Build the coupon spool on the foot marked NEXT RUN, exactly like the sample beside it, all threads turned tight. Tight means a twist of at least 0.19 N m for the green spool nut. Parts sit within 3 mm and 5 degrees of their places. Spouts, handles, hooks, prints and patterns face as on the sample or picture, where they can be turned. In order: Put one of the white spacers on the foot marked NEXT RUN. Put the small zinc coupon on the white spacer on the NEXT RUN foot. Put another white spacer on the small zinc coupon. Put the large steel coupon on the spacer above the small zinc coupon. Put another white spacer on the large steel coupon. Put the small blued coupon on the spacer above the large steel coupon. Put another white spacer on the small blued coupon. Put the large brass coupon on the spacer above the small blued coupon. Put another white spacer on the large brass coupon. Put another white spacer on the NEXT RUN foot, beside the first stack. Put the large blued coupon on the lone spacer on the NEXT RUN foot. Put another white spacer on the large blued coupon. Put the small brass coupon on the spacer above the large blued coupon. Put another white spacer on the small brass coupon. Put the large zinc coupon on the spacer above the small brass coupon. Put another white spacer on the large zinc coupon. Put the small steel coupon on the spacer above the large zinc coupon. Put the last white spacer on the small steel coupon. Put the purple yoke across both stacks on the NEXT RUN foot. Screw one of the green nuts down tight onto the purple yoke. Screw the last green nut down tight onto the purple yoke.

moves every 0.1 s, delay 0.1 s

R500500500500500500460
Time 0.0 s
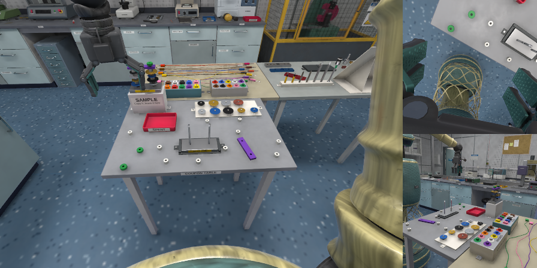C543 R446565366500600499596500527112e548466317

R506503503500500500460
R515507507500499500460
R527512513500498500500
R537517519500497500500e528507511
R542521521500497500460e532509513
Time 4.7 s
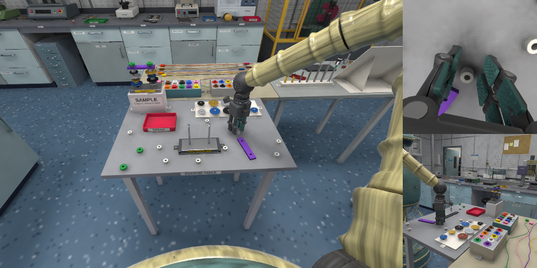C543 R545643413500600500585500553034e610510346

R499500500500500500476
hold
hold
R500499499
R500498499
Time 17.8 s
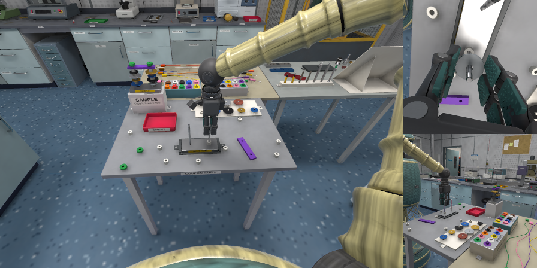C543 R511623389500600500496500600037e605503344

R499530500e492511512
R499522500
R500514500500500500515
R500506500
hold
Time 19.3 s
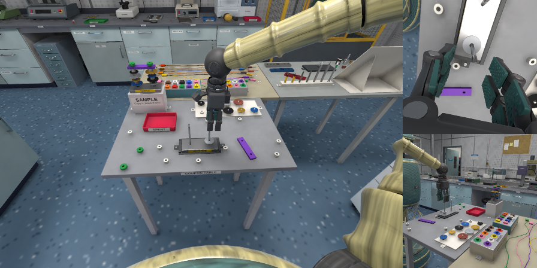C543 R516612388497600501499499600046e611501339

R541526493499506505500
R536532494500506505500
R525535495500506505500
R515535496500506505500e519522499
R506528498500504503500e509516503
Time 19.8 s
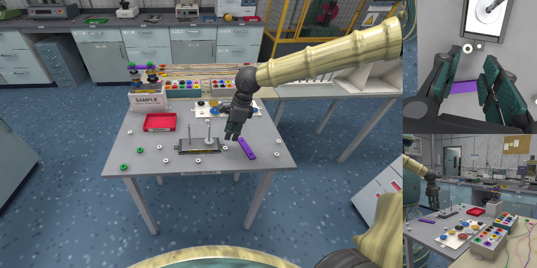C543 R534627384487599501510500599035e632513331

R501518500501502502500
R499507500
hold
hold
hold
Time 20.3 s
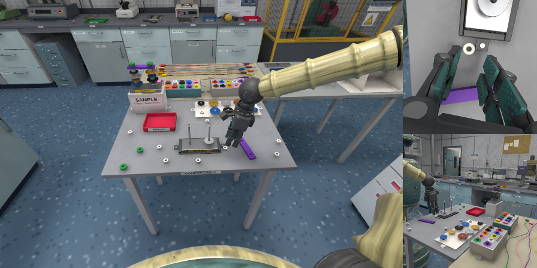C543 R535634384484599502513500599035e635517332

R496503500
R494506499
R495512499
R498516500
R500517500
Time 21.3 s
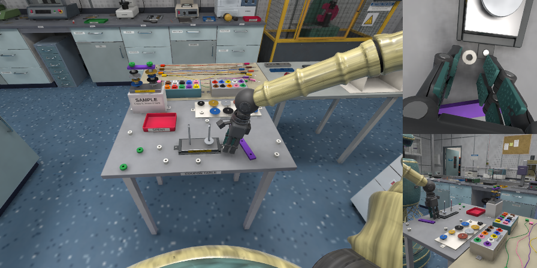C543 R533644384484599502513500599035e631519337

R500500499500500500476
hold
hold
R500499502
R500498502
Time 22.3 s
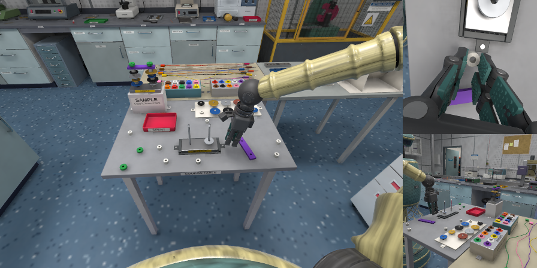C543 R534632384484599503513499599018e634517332

R490451503499494500500
R478456505500493500500
R469463507500494500500e478483508
R464475508500494500500e472486515
R465485509500494500500e472490518
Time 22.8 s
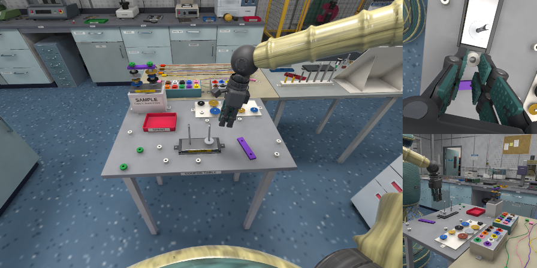C543 R525609387485599501502500600018e631509329

R476498506500496500500e479496515
R487507502500497501500e489501510
R496507501
hold
hold
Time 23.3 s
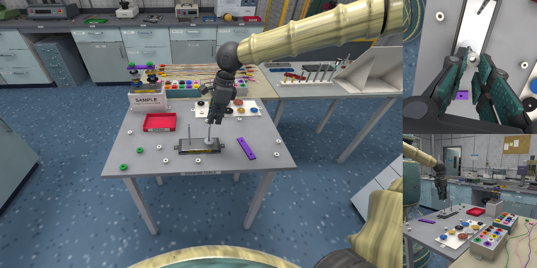C543 R516609389484599499496500600018e622507335

hold
R499501499
R498503499
R498504499
R498504500
R499505500
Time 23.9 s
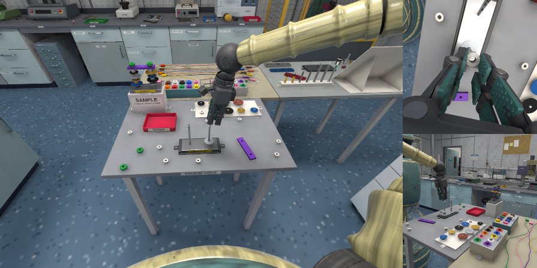C543 R515610389484599500496500600018e622507336

R500505500
R500503500
hold
R500500499
hold
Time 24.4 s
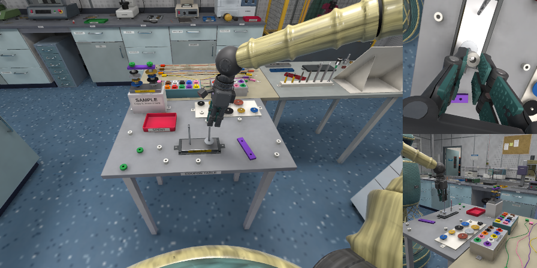C543 R515612389484599499496500600018e621507336

hold
R499502500
R499505500
R499510500
R499517500
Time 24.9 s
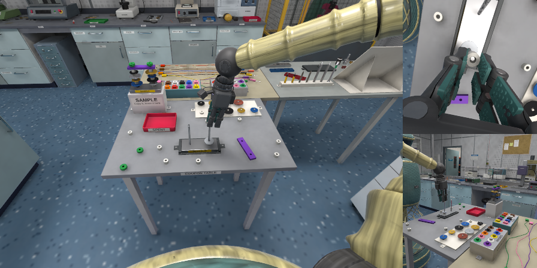C543 R515613389484599499496500600018e621507337

R500526500e495509510
R500533500e494512512
R500533500e493511512
R499528499e494509511
R499519499
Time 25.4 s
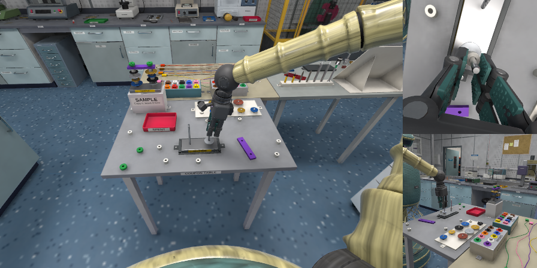C543 R515627389484599499496500600018e618511342

R500512499500500500517
R500506500
hold
hold
R500497499
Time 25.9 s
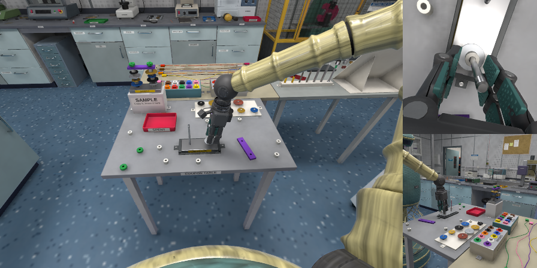C543 R515634389484599499496500600035e616514345

R500487499
R500474500500500500532
R500460500e509489485
R500450500e511488483
R502447507500500499500e509487483
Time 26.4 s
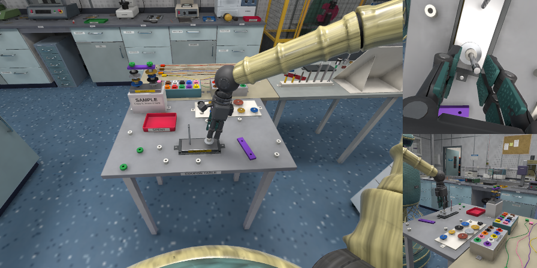C543 R515624389484599499496500600035e619510340

R506451516500500498500e504489488
R511468531500500497500e499496497
R516488543500500497500e494503507
R518506548500500497500e491509514
R519515549500500497500e488512518
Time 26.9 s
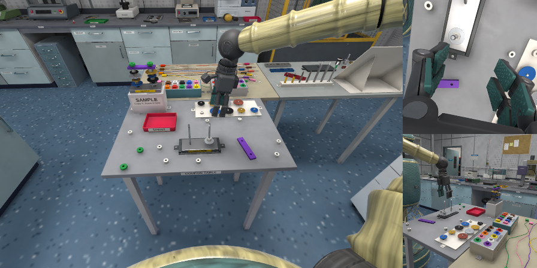C543 R520603401487599500496500600067e621507337

R518519548500500496500e486513520
R518520548501500496500e485514520
R518522549501500496500e485515520
R518523547501501497500e484516520
R518525546501500497500e483518520
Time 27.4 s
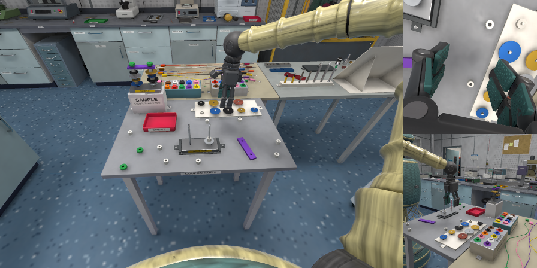C543 R530613427493600499496501600067e614515347

R517528543502500496500e482520521
R514532537502500496500
R510534528501500497500
R506529516501500498500
R503521507502500498500
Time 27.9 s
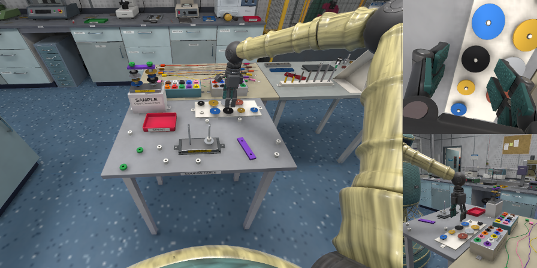C543 R539628448498600499496501600067e604525358

R500511502
hold
hold
hold
R500508500
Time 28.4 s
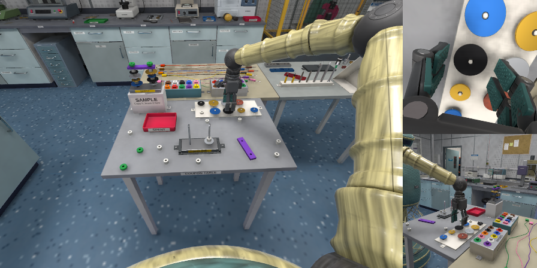C543 R539634450500600500496500600067e602527360

R499516500
R499518501
R500513501e500509504
R500508500
R500505499
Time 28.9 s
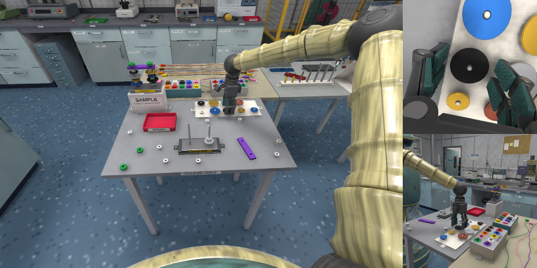C543 R539640450500600500496500600067e602530361

hold
hold
R499499500500500500480
R499499500
hold
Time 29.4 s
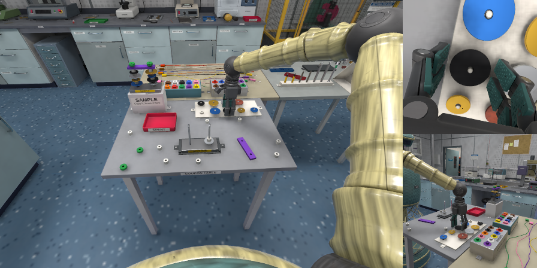C543 R539642450500600500496500600066e602531362

hold
R500497499
R500488499
R499476498500500500490
R497462493
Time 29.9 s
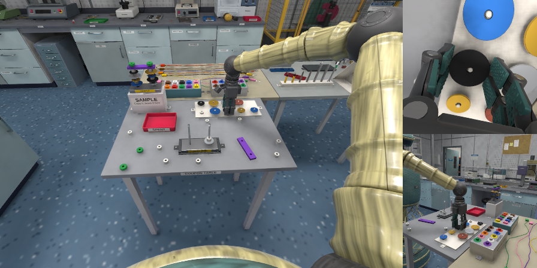C543 R539640450500600500496500600054e602530361

R494454487e508478486
R489456476e509477484
R485463467e509475482
R481472460e508476483
R479479456e507479484
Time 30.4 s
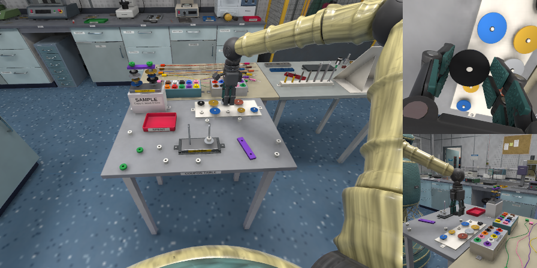C543 R535619440500600501496499600054e606518353

R479486453
R479489452
R478489452
R477490452e502485488
R478491452
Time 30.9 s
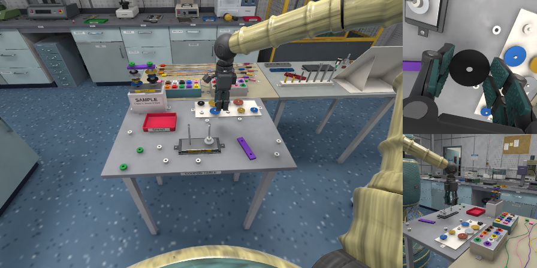C543 R524611416500600501496499600054e608506344

R479492452
R479496455
R481502460e495491495
R487508472
R494510486
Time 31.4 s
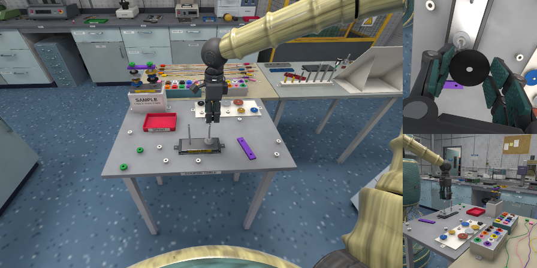C543 R513609392501600501496499600054e607499339

R497507495
hold
R499500499
hold
R500500500
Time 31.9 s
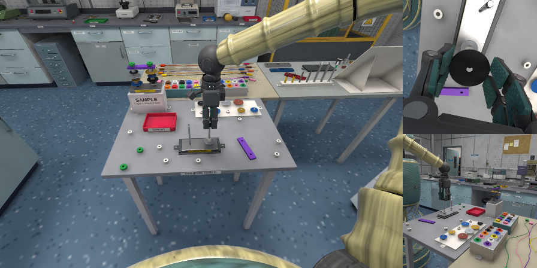C543 R511611389500600500496500600054e606499340

hold
hold
R500499500
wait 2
R500500500
R500501501
R500503501
R499504500
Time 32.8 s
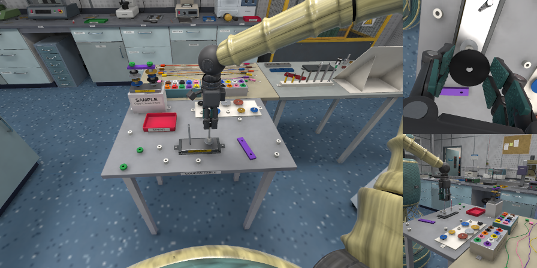C543 R511612389500600500496500600054e606499340

R499504500
R500504500
R500504500
R500504500
hold
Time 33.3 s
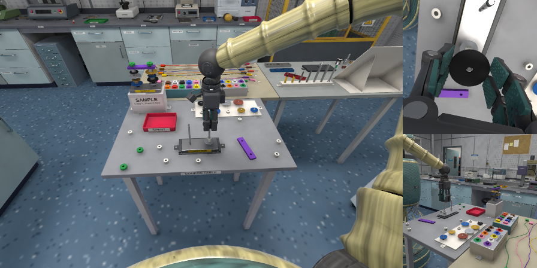C543 R511614389500600500496500600054e605499341

hold
hold
R500501500
R500505500
R500513500
R500522500e496509509
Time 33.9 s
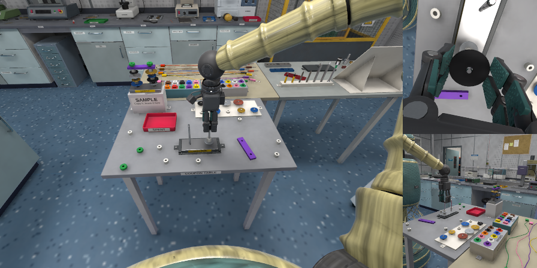C543 R511616389500600500496500600054e605500341

R500534500e494513514
R500548500e491517518
R500532501
R500515499501500501514
R499505499
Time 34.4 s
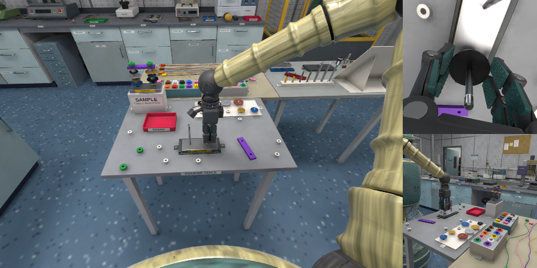C543 R511631389500600500496500600054e601505347

R500503500500500500500
hold
R499497500
R499486500
R500473499
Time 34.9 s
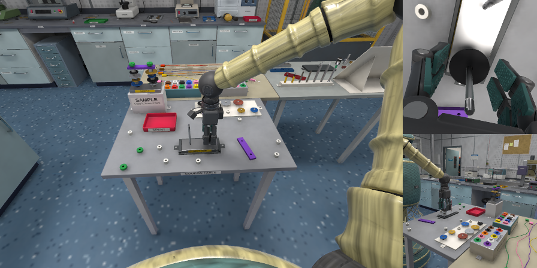C543 R511631389500600500496500600068e601505348

R503458498e514487482
R509451497e521488478
R526463494e533494475
R544481491499500500467e544502472
R553498489e549512473
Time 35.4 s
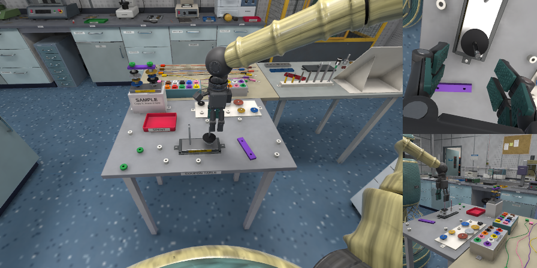C543 R519612387500600501496499600068e611500338

R555508488500500499500e550518474
R554513488e548521474
R554514488e547523472
R554515488e547527470
R555516488e547532467
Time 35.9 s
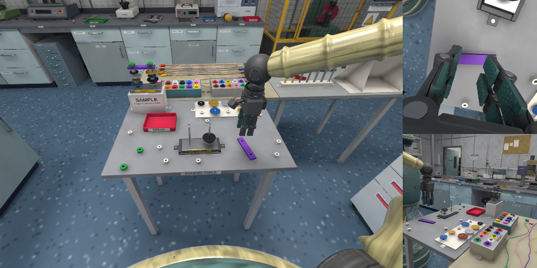C543 R548616381499600501496499600035e638510322

R554518489e544536467
R552522489e542540467
R544528490e534539474
R535533492e526536481
R521529495e514523491
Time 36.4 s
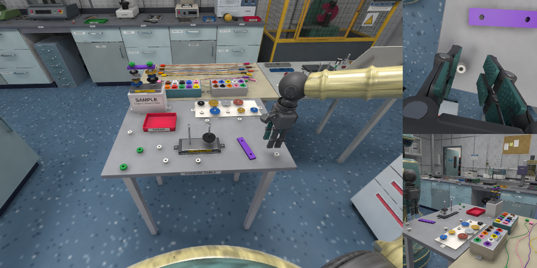C543 R573628375499600500496500600035e661530304

R509521497e504511499
R502511498e500503502
R500503499
hold
hold
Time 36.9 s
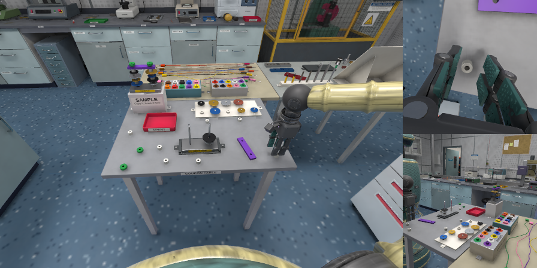C543 R578636374500600500496500600035e666537302

R499508500
R498515499
R498516499
R499512500e499504505
R500507500e500505503
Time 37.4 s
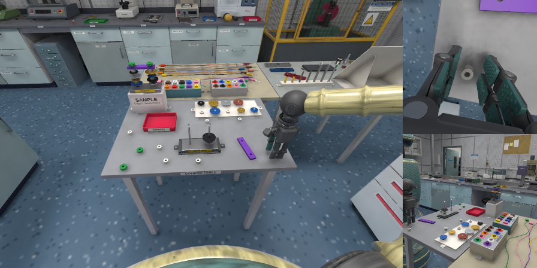C543 R577641373500600500496500600035e664537304

R499504500
hold
hold
R500500499500501500476
R500500499
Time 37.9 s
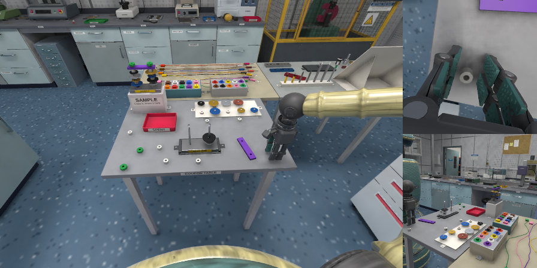C543 R577643374500600500496500600035e664539305

R500499500500500500500
hold
R499497500
R499487499
R499473500e502494491
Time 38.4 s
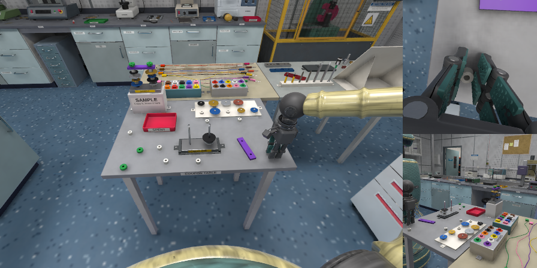C543 R577642374500600500496500600018e664539305

R495459500e499487491
R488450501e493479496
R476451504e483466506
R465458507e472459517
R455470509e464458526
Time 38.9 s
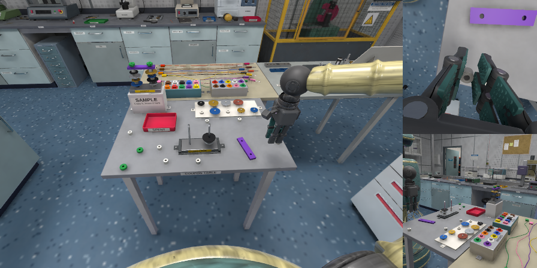C543 R570619375500600500496500600018e661529303

R449478510e458461531
R446485511e455465533
R444489511e453469533
R444490512e452474532
R444490511e452478529
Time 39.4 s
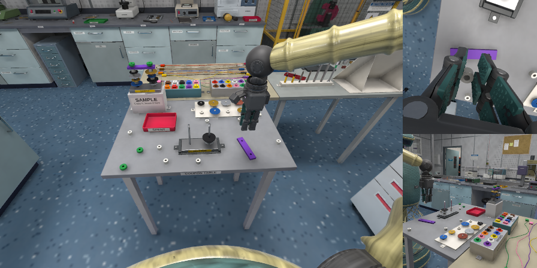C543 R543609381501600500496500600018e638507319

R445491511e453481527
R445492511e453484526
R447496511
R452501510500500501500
R467508507
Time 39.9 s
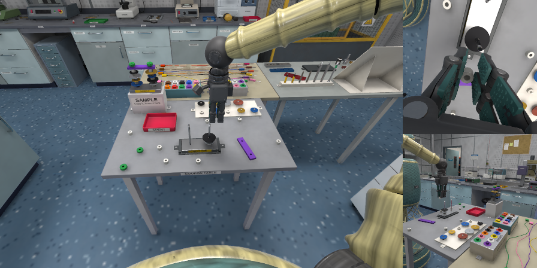C543 R514606387501600500496500600018e612497334

R482511504
R494508502
hold
hold
R500500500
hold
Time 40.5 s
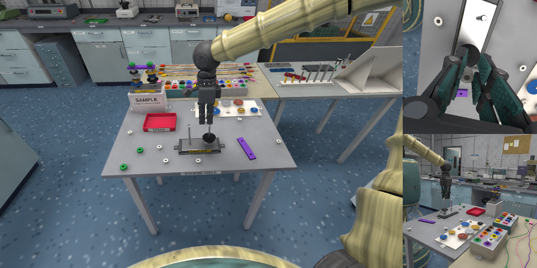C543 R507609389500600500496500600018e602496339

R501502500
R501503500
R500504500
R500504500
R500505500e502504503
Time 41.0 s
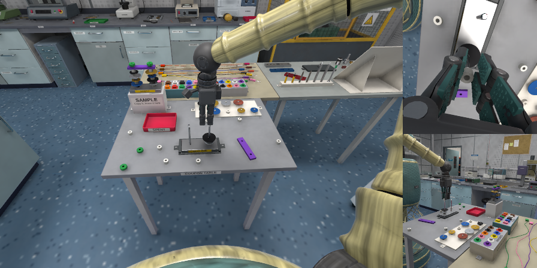C543 R508610389500600500496500600018e602496340

R499504500
R499503500
hold
R500500499
hold
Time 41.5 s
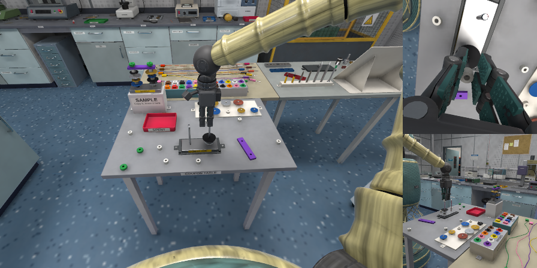C543 R508612389500600500496500600018e602498341

hold
hold
R499510500
R499522500
R500531500
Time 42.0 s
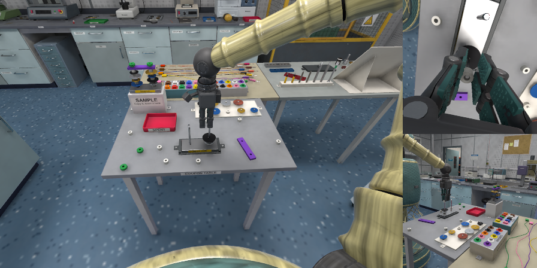C543 R508614389500600500496500600019e602498342

R500535500e494514513
R500527500
R500517500500500501516
R500507499
hold
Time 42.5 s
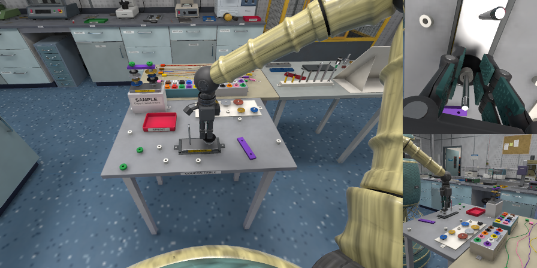C543 R508628389500600500496500600034e598503347

hold
R499498500
R499488500
R500475500500500500518
R501461500e511487485
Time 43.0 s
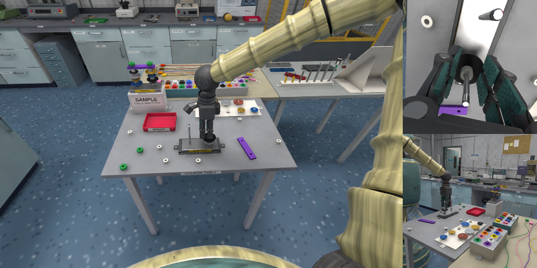C543 R508625389500600500496500600035e599502346

R503453502e514487483
R511453511500500499500e518491483
R520460520e521497485
R530478528e522506491
R536494534e521512497
